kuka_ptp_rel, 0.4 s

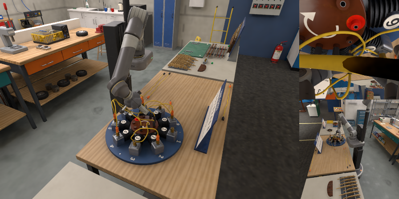R joints 61 50 -23 95 18 87 86, 272 -437 974, 33 48 -81, -79 61 4, 8, tips 0 -15 158, 30 95 176, 0 16 162, -30 95 176. Torso joints 870. Base. Camera 571 -1275 1644, -25 79 -56, 96 29 0

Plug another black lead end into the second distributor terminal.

PTP_REL {A1 0.73, A2 2.29, A3 0.76, A4 -0.78, A5 1.07, A6 -0.20, A7 -1.11}
GRIP(0.0)
SET_index({index_x 0.0, index_y -1.1, index_z 0.5})
SET_middle({middle_x 0.0, middle_y -0.5, middle_z -1.0})
